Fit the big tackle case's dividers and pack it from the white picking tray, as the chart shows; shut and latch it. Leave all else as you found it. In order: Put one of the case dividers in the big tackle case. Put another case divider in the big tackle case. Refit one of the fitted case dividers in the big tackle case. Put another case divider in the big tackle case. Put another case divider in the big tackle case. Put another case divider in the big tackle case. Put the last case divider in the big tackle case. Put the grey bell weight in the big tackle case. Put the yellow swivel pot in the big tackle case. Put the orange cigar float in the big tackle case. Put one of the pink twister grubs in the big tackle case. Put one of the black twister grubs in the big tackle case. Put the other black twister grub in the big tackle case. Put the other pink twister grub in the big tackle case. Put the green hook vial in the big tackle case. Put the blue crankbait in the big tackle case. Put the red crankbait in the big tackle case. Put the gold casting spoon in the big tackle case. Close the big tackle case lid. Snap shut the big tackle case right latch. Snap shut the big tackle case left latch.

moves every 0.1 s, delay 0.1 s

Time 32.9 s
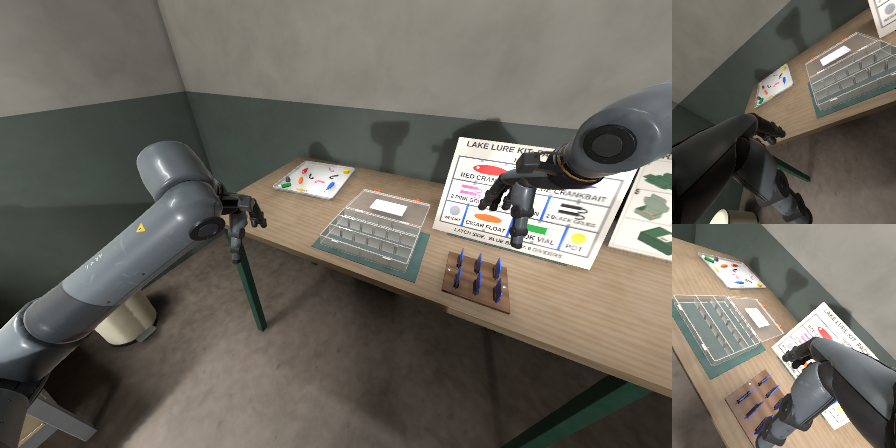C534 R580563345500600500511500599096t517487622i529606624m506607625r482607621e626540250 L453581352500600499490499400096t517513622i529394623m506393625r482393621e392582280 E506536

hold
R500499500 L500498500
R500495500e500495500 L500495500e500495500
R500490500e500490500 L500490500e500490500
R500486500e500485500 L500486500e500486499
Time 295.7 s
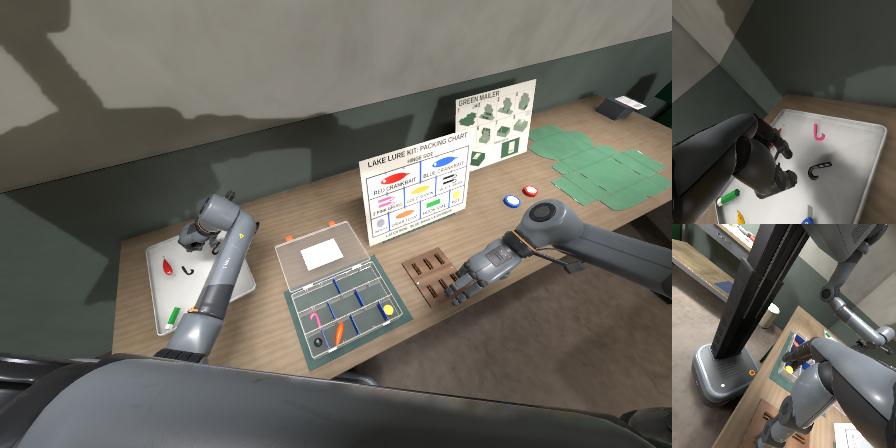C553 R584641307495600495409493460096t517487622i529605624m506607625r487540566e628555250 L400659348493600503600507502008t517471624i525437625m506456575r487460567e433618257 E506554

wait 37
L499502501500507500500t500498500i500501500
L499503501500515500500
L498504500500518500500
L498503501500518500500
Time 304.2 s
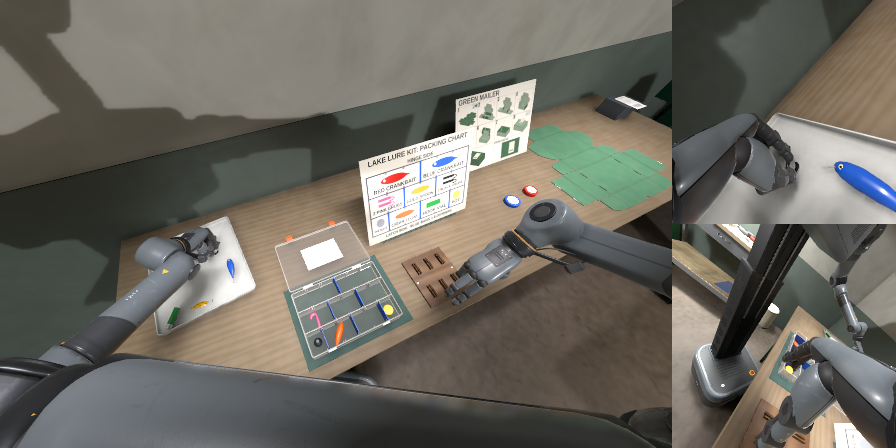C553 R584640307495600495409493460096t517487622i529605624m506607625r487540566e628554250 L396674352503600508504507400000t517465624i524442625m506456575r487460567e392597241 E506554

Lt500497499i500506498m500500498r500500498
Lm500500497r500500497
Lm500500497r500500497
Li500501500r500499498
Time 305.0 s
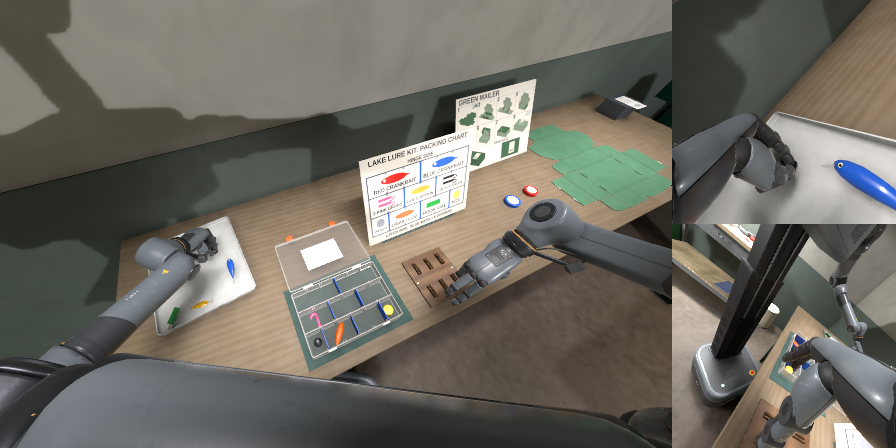C553 R584640307495600495409493460096t517487622i529605624m506607625r487540566e628554250 L396675351503600507505507400000t517462623i524446624m506456573r487459565e392597241 E506554

hold
Lt500502500
hold
hold
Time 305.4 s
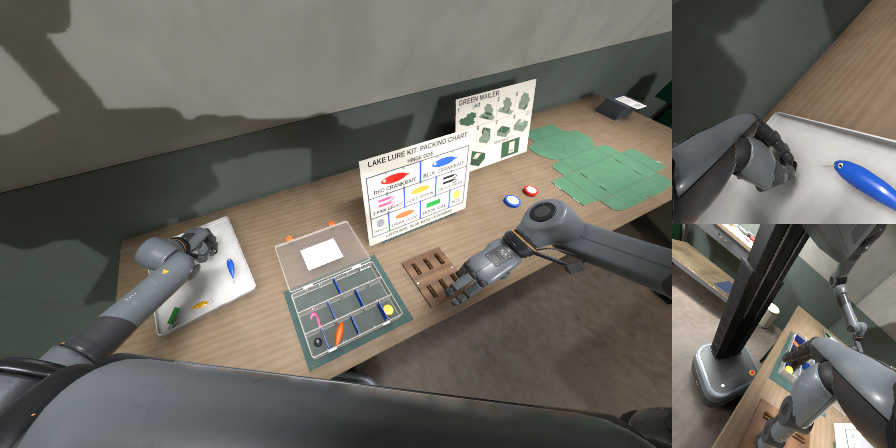C553 R584640307495600495409493460096t517487622i529605624m506607625r487540566e628554250 L396675351503600507505507400000t517462623i524444625m506456575r487460566e392597241 E506554

hold
hold
Lt499502501
hold
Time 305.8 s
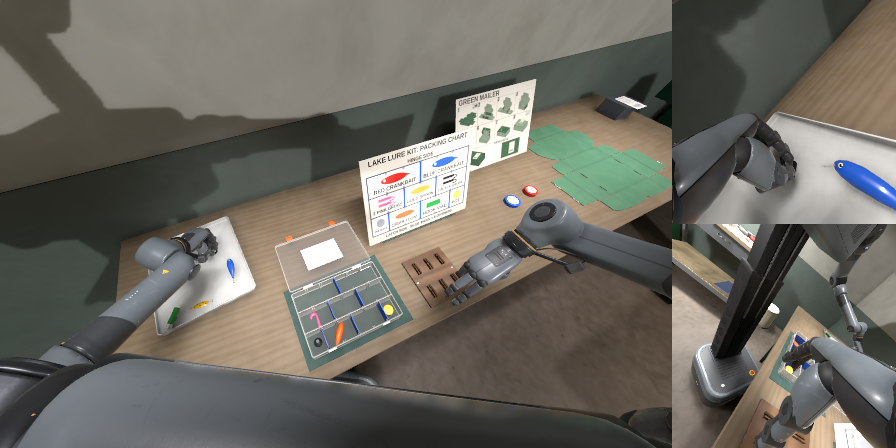C553 R584640307495600495409493460096t517487622i529605624m506607625r487540566e628554250 L396675351503600507505507400000t517463623i524444625m506456575r487460566e392597241 E506554

hold
L500496500
L500491500
L500482500t500501500
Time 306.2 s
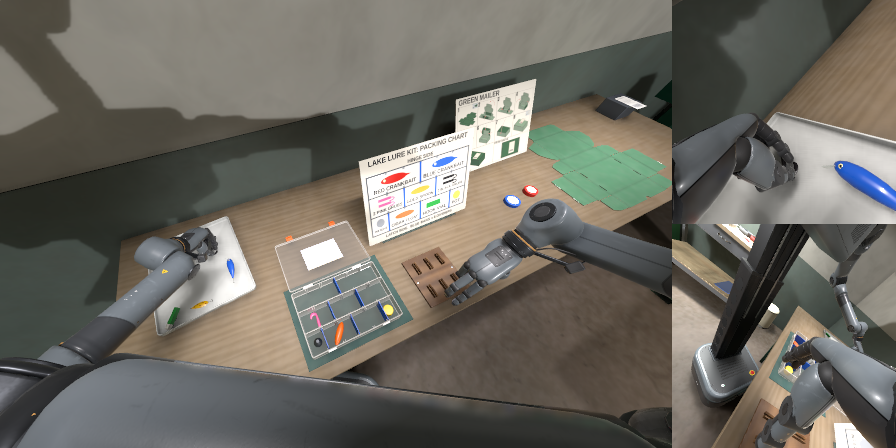C553 R584640307495600495409493460096t517487622i529605624m506607625r487540566e628554250 L396674351503600507505507400000t516464624i524444625m506456575r487460566e392596241 E506554

L501484500t500499499
hold
L500499500
hold
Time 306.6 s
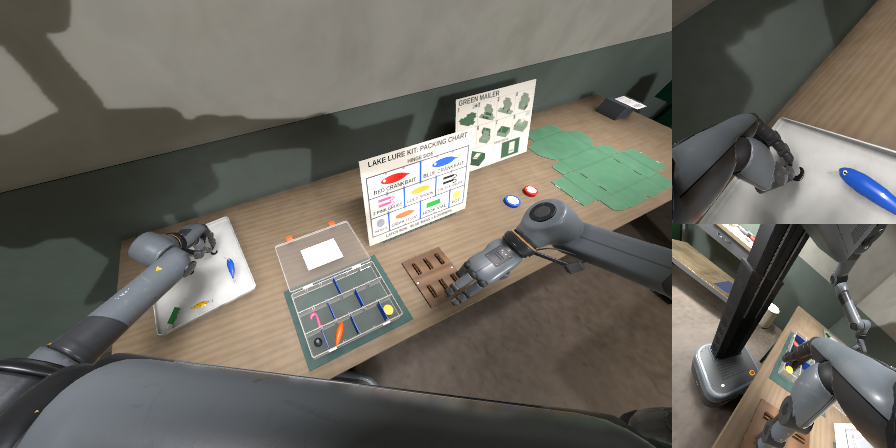C553 R584640307495600495409493460096t517487622i529605624m506607625r487540566e628555250 L396669351503600507505507400000t516463623i524444625m506456575r487460566e390594240 E506554

hold
hold
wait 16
L500498500t501507500i501493500
L499495500
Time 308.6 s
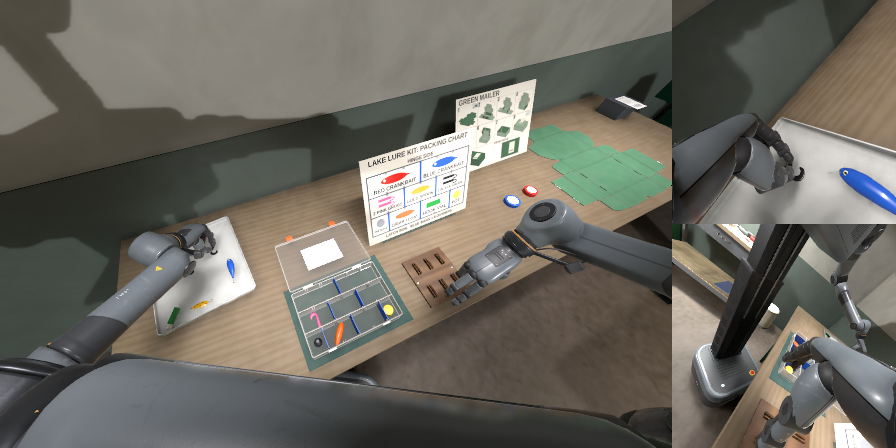C553 R584640307495600495409493460096t517487622i529605624m506607625r487540566e628554250 L396669351503600507505507400000t516463623i524444625m506456575r487460566e390594239 E506554

L493490498t500506500
L486486497
L482483496
L483483497
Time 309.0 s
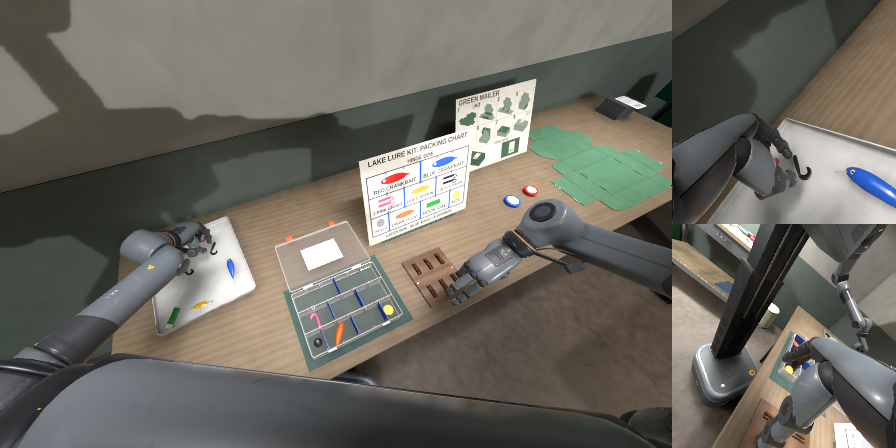C553 R584640307495600495409493460096t517487622i529605624m506607625r487540566e628554250 L393665351503600507505507400007t517470623i525437625m506456575r487460566e388591238 E506554

L486487497
L490491498
L495495499
hold
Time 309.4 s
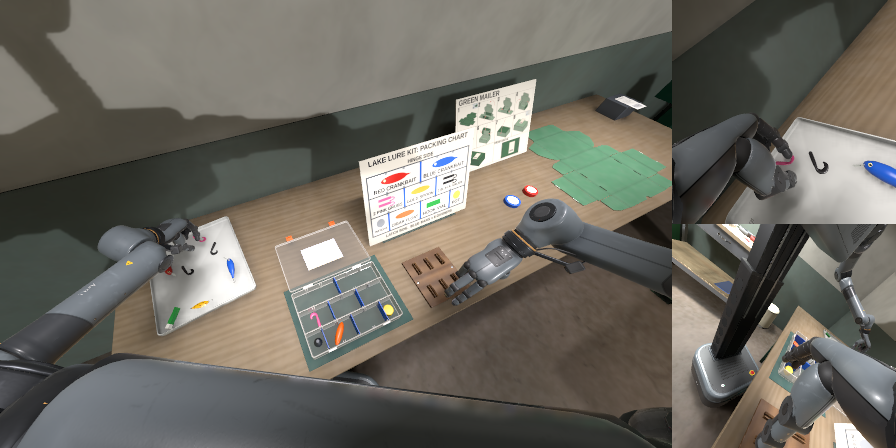C553 R584640307495600495409493460096t517487622i529605624m506607625r487540566e628555250 L387659350503600507505507400007t517470623i525437625m506456575r487460566e384585237 E506554

hold
hold
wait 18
L501501501500492500500t500499500i500501500
L502502502500484500500t501498500i500502500m500500499r500500499
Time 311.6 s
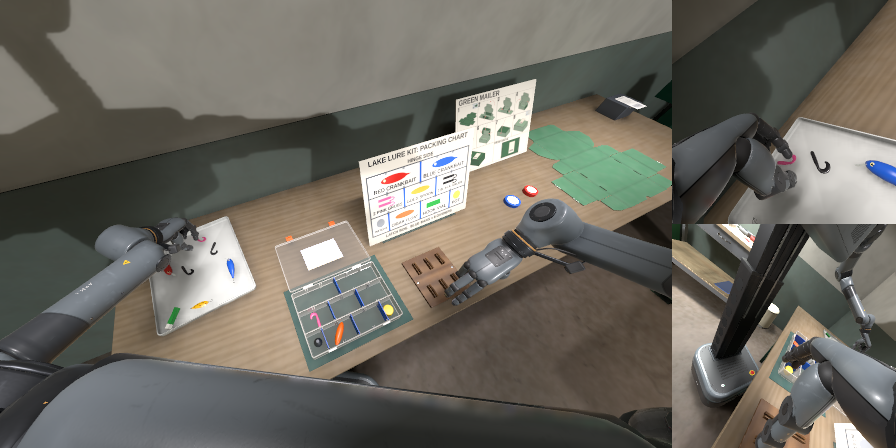C553 R584640307495600495409493460096t517487622i529605624m506607625r487540566e628555250 L387659350502600507506507400007t517470623i525437625m506456575r487460566e384584237 E506554

L502502502501481500500t500499500i500501500m500500501r500500501
L502502502501481500500t500498500i500502500m500500499r500500499
L503503502500481500500t500500501i500500501m500500501r500500501
L503503502500481501500t500498500i500502500m500500499r500500499
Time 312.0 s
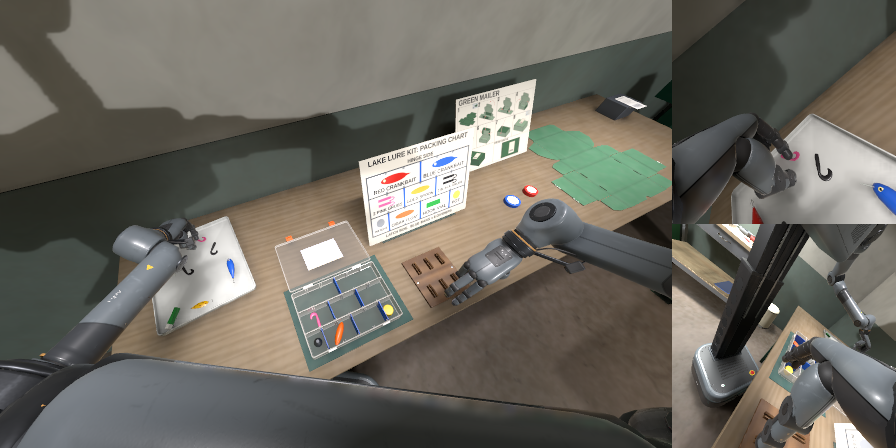C553 R584640307495600495409493459096t517487622i529605624m506607625r487540566e628554250 L388660351501600508533507406005t517469623i525439625m506456575r487460566e393596235 E506554

L503503502500482501500t500501500i500499500m500500501r500500501
L503503503500482500500
L503503502500482500500t500501500
L502503502500481500500
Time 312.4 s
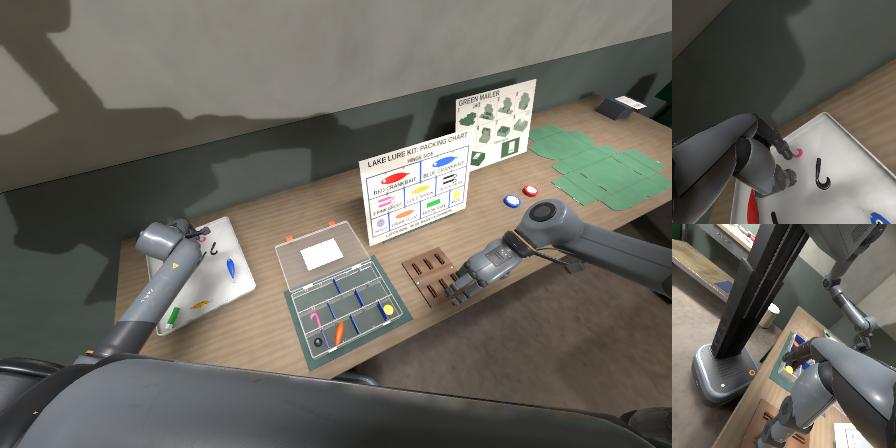C553 R584640307495600495409494459096t517487622i529605624m506607625r487540566e628554250 L389661351499600508557507418005t517469623i525438625m506456575r487460567e403606237 E506554

L502503502500481500500
L503503503500482500500m500500499e516510514
L503503502499482501500
L503503502499482500500
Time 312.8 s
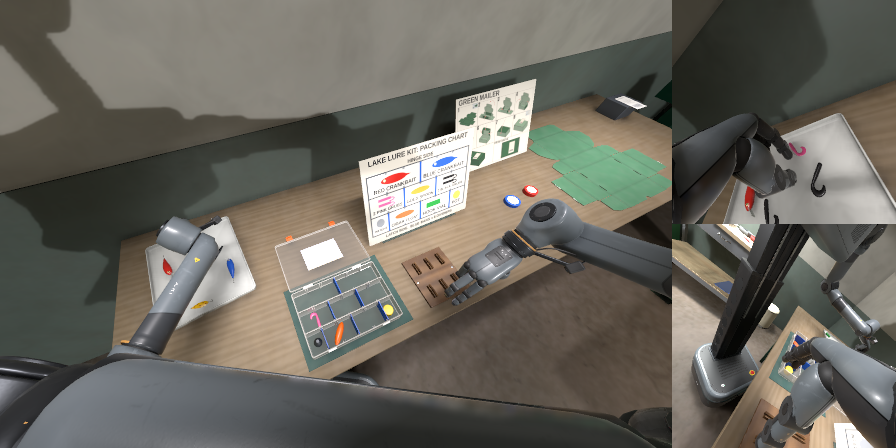C553 R584640307495600495409494459096t517487622i529605624m506607625r487540566e628554250 L390663352497600507577507437006t517469623i525438625m506456575r487460567e411611242 E506554

L503503502500482500500
L503503502500482500500
L503503503500481500500
L502502503500481500500
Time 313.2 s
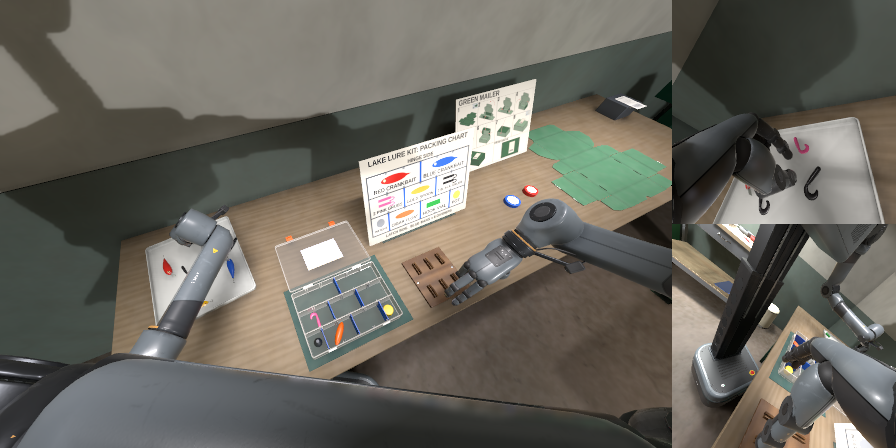C553 R584640307495600495409494459096t517487622i529605624m506607625r487540566e628554250 L392664353495600506591507460006t517469623i525438625m506456575r487460567e418614249 E506554

L502503502500481500500
L503503502499482500500
L503503502499482500500
L503503502500482501500
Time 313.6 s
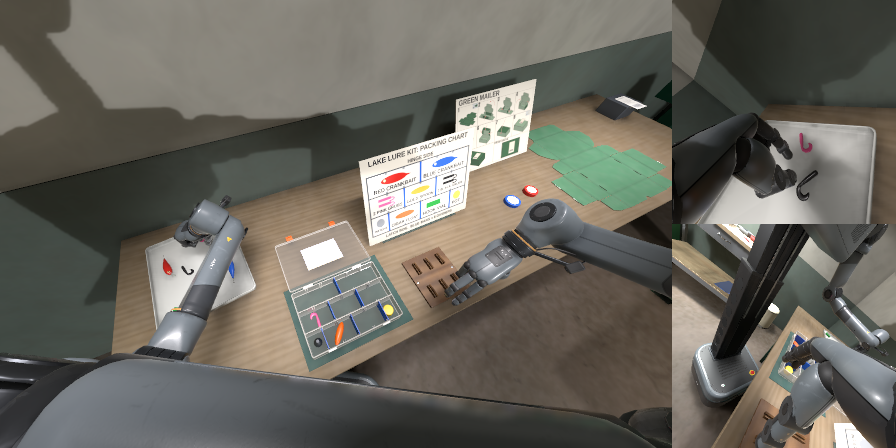C553 R584640307495600495409494460096t517487622i529605624m506607625r487540566e628554250 L393665354494600504599507487005t517469623i525438625m506456575r487460567e425616258 E506554

L502503502500482500500
L502503502500482500500
L502503502500481500500e508494523
L502505502499482500500
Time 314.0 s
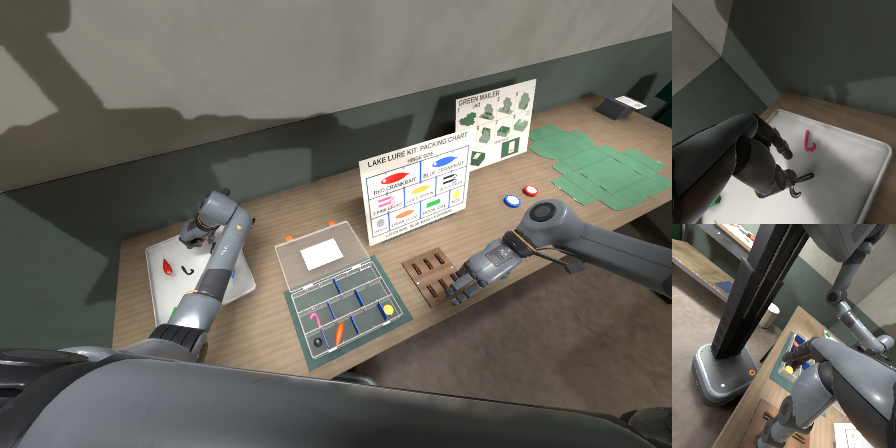C553 R584640307495600495409494460096t517487622i529605624m506607625r487540566e628554250 L394667355492600502599507514005t517469623i525438625m506456575r487460567e431615267 E506554

L503512504499489500500
L505519504500495500500
L504519503
L502514501
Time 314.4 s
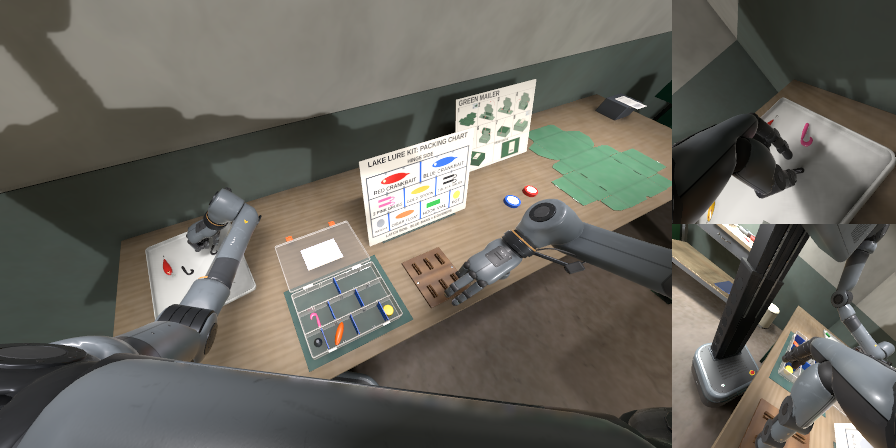C553 R584641307495600495409493460096t517487622i529605624m506607625r487540566e628555250 L395673356492600501595507529005t517469623i525438625m506456575r487460567e434613274 E506554

L500508500
hold
hold
hold
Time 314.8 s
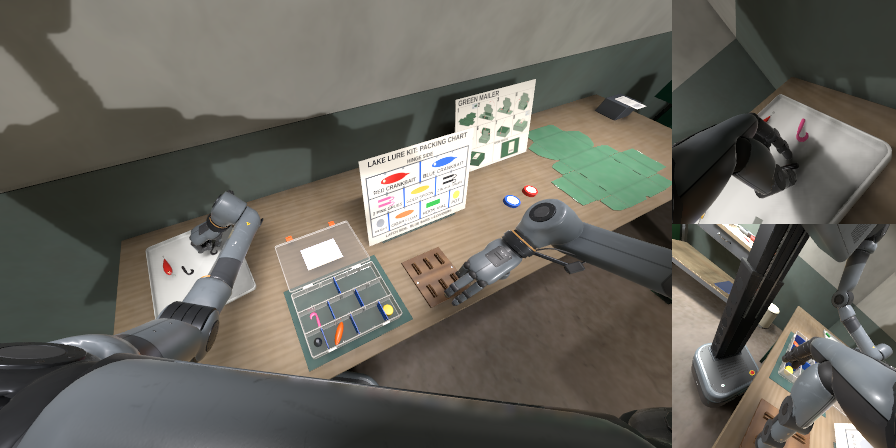C553 R584641307495600495409493460096t517487622i529605624m506607625r487540566e627555250 L395675357492600501596507529005t517469623i525438625m506456575r487460567e434612276 E506554

hold
hold
hold
hold
Lt500501501
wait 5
Lt501502500
hold
hold
L500501500
Lt500498500i500503500
Lt500495500i500505500
Li500505500
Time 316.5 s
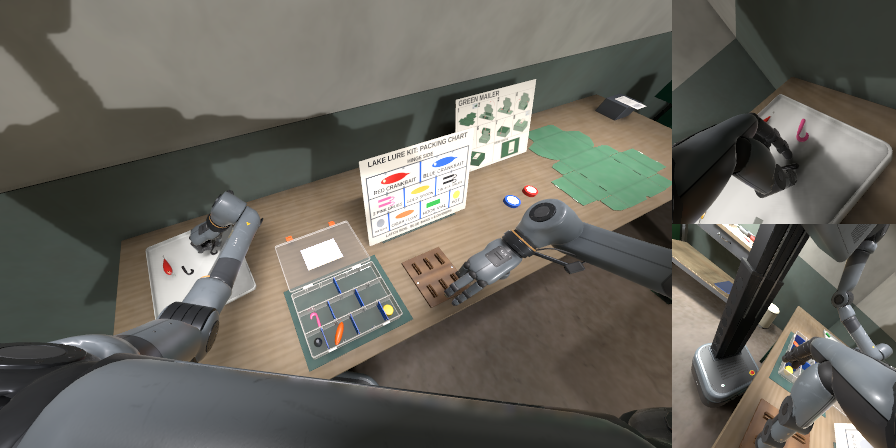C553 R584640307495600495409493460096t517487622i529605624m506607625r487540566e628555250 L395675357492600501596507529005t517469624i525439625m506456575r487460567e434612276 E506554

Lt500498500i500502500
Lt500496499i500504499m500500499r500500498
Lm500500497r500500497
Lr500500497
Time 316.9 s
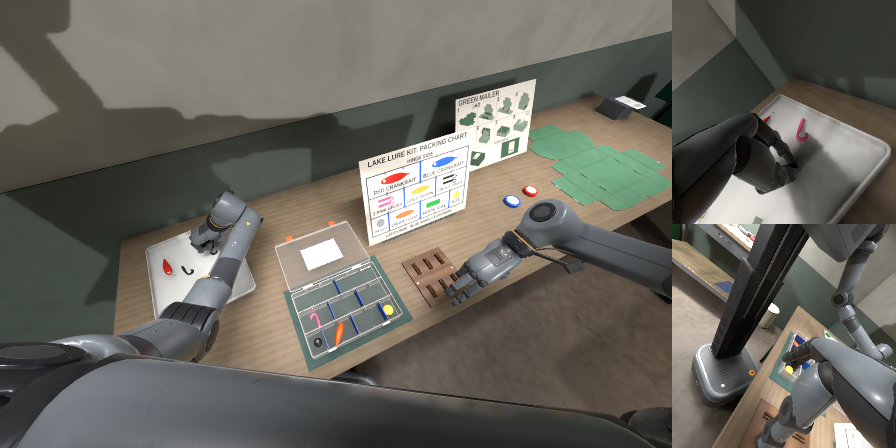C553 R584640307495600495409493460096t517487622i529605624m506607625r487540566e628555250 L395675357492600501596507529000t517465624i524443625m506456574r487460567e434612276 E506554

Lm500500497r500500497
hold
hold
hold
hold
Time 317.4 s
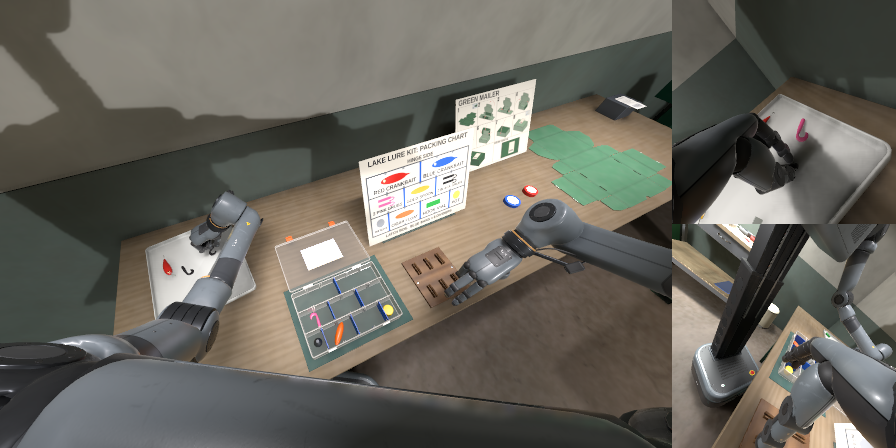C553 R584640307495600495409493460096t517487622i529605624m506607625r487540566e628555250 L395675357492600501596507529000t517464623i524444625m506456571r487459563e434612276 E506554

hold
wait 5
Li500502499
hold
hold
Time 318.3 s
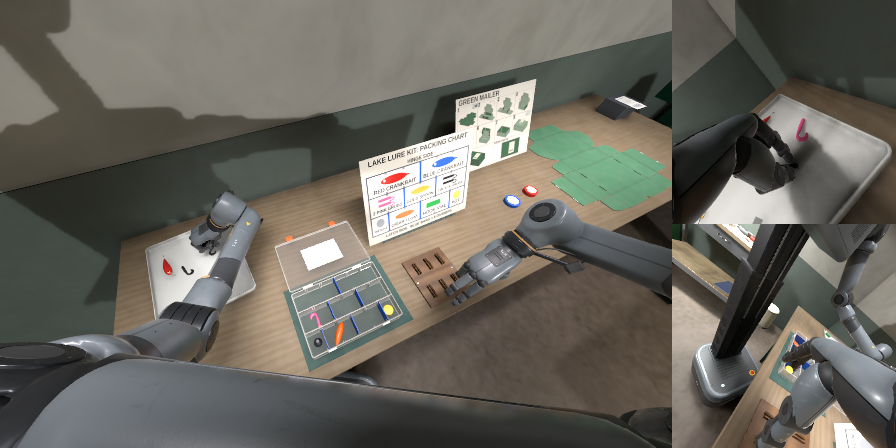C553 R584640307495600495409493460096t517487622i529605624m506607625r487540566e628555250 L395675357492600501596507529000t517464623i524444625m506456571r487459563e434612276 E506554

L500496500
L500490499
L500480499
L501472499500501500500
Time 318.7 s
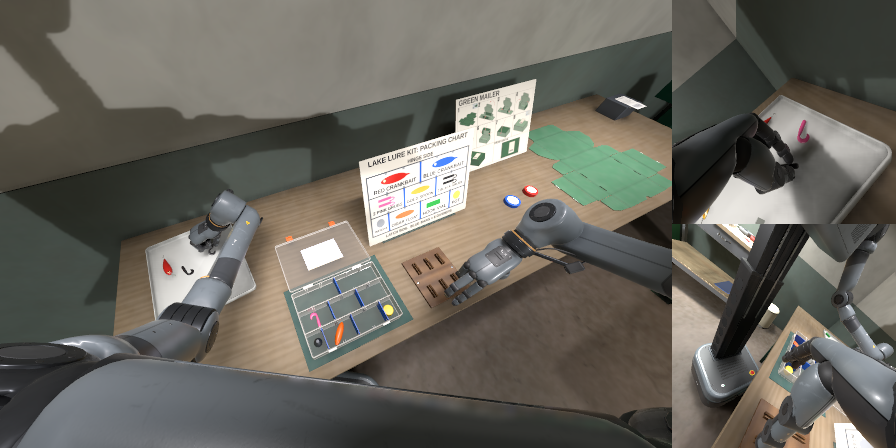C553 R584640307495600495409493460096t517487622i529605624m506607625r487540566e628555250 L395673356492600501596507528000t517464623i524445624m506456571r487459563e434613275 E506554

L509465497500507500500
L519463493501513500500
L534473487502519499500
L545485483503523499500e499511459
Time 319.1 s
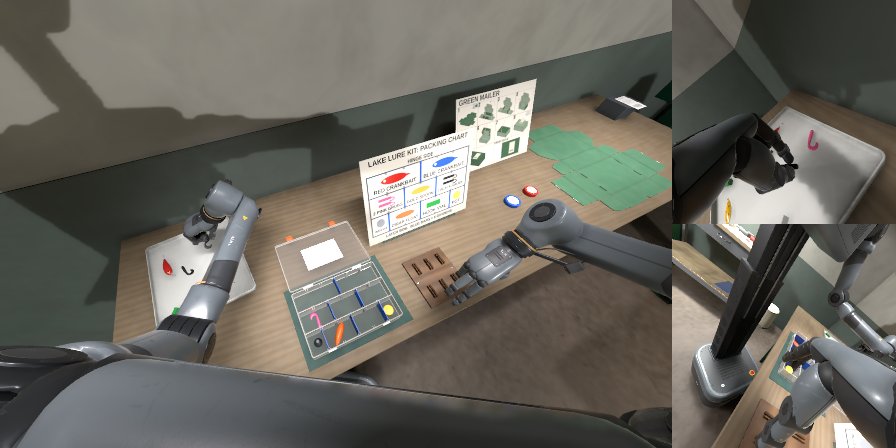C553 R584641307495600495409493460096t517487622i529605624m506607625r487540566e628555250 L399659355492600503598507519000t517463623i524445624m506456570r487459563e434615269 E506554

L552494481503524499500e494508458
L554498481502525499500e495506460
L553500482502525498500e498504464
L553501482502525498500e499501466
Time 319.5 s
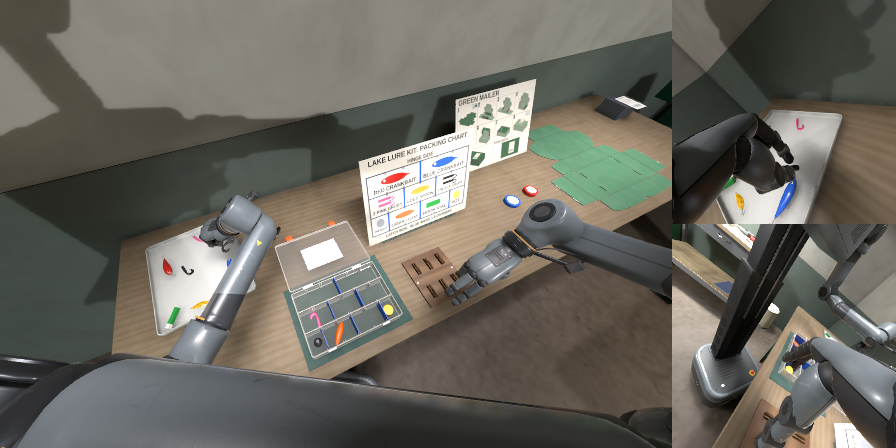C553 R584640307495600495409493459096t517487622i529605624m506607625r487540566e628555250 L420655348496600509599506485000t517463623i524445624m506456570r487459563e432619252 E506554

L554501482502525498500e497499469
L554500482502525497500e495498473
L553500482502525497500e494497477
L552500482501524497500e493497481
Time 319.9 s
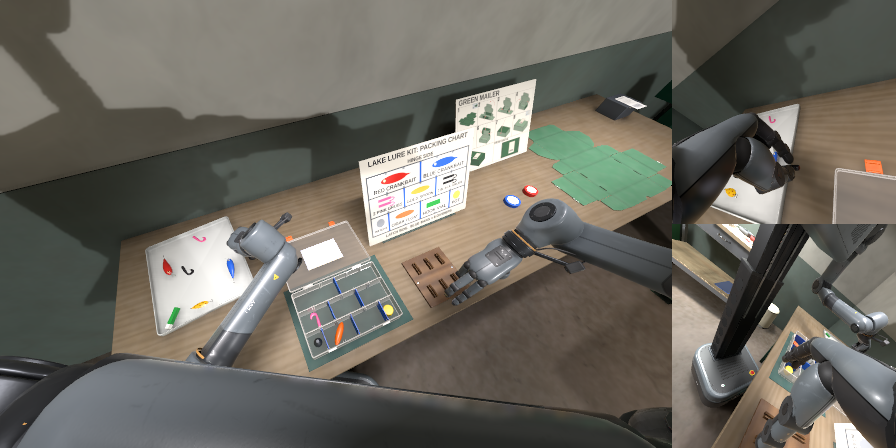C553 R584640307495600495409493459096t517487622i529605624m506607625r487540566e628555250 L443655341503599512587504450000t517463623i524445624m506456570r487459563e431619239 E506554

L552500483501524497500e493497486
L552500483501525496500e492497490
L553500483501525496500e492497494
L552501483500524496500e494498498
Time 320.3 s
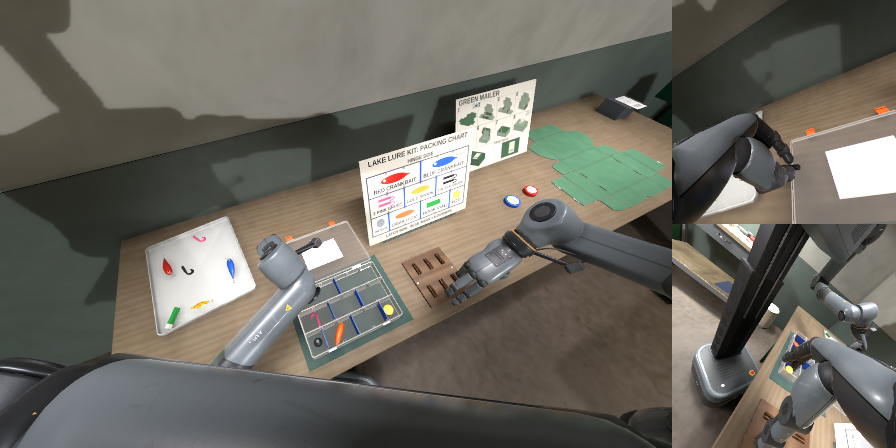C553 R584640307495600495409493459096t517487622i529605624m506607625r487540566e628554250 L466654333511599512563502422000t517463623i524445624m506456570r487459563e428617232 E506554

L552500483500525497500e496499503
L553500483500525497500e497500506
L553500484499525496500e499501510
L553500484499525496500e500502514
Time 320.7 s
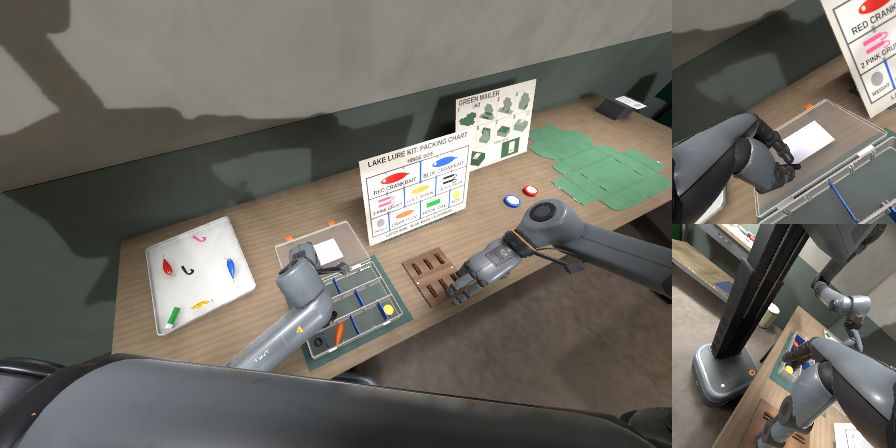C553 R584640307495600495409493460096t517487622i529605624m506607625r487540566e628554250 L489654325519598507532500405000t517463623i524445624m506456570r487459563e427617233 E506554

L552500484499525497500e503503517
L551500484499524497500e505503520
L548501485499522497500e507502521
L541502488498518497500
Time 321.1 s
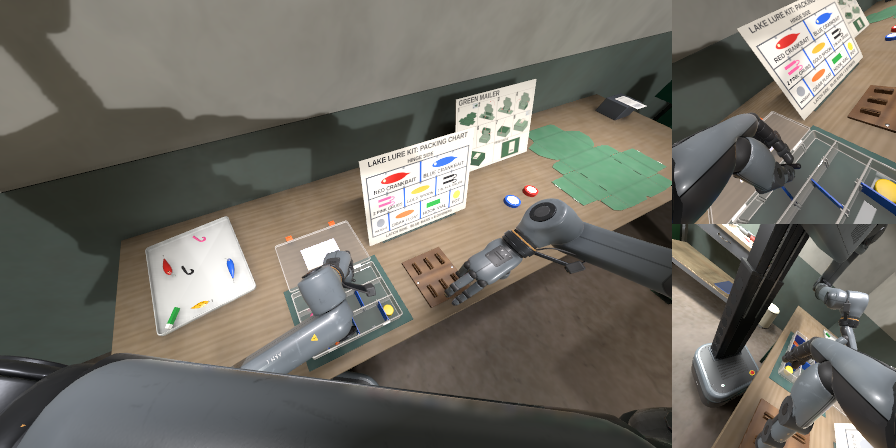C553 R584640307495600495409493459096t517487622i529605624m506607625r487540566e628554250 L512654318524597497495498400000t517463623i524445624m506456570r487459563e428618240 E506554

L533506491498512498500
L523510493499506499500
L512511496
L504510499
